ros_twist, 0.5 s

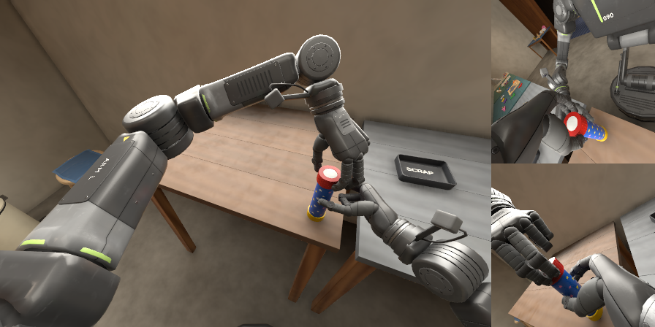R 472 -13 100, 1 98 -21, 100 -1 2, 33, tips 16 22 124, 24 70 125, 7 69 125, -10 43 56, -22 42 51. L 469 -6 164, 2 -1 -100, 59 80 0, 41, tips 15 -18 124, 24 -74 125, 7 -75 125, -10 -43 56, -22 -42 51. Base. Head 23 36. Camera 157 33 485, 64 31 -71, 38 -92 -7

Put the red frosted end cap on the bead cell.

right_twist: {linear: {x: 0.000, y: 0.001, z: 0.000}, angular: {x: 0.00, y: 0.00, z: 0.00}}
right_gripper: {position: 0.018}
right_thumb: {thumb_x: 0.000, thumb_y: 0.000, thumb_z: 0.000}
right_index: {index_x: 0.000, index_y: 0.000, index_z: 0.000}
right_middle: {middle_x: 0.000, middle_y: 0.000, middle_z: 0.000}
right_ring: {ring_x: 0.000, ring_y: 0.000, ring_z: 0.000}
right_little: {little_x: 0.000, little_y: 0.000, little_z: 0.000}
left_twist: {linear: {x: 0.002, y: -0.001, z: 0.003}, angular: {x: 0.03, y: 0.01, z: 1.31}}
left_gripper: {position: 0.052}
left_thumb: {thumb_x: 0.000, thumb_y: 0.012, thumb_z: 0.000}
left_index: {index_x: 0.000, index_y: -0.013, index_z: 0.000}
left_middle: {middle_x: 0.000, middle_y: -0.010, middle_z: 0.000}
left_ring: {ring_x: 0.000, ring_y: 0.004, ring_z: 0.008}
left_little: {little_x: -0.001, little_y: 0.001, little_z: 0.005}
cmd_vel: {linear: {x: 0.000, y: 0.000}, angular: {z: 0.000}}
head: {pan: 0.00, tilt: 0.00}
